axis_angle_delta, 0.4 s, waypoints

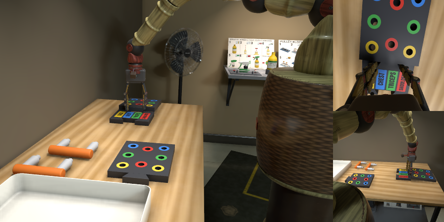R 752 -252 51, -1 1 -100, -96 -29 1, 70. Base. Camera 278 953 444, 24 -92 -31, -96 -27 3

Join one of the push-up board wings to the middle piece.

position: 0.0 0.1 -0.4; rotation: -0.97 -0.24 0.02 1.0; gripper: 6.2
base: 0.0 0.1 0.0
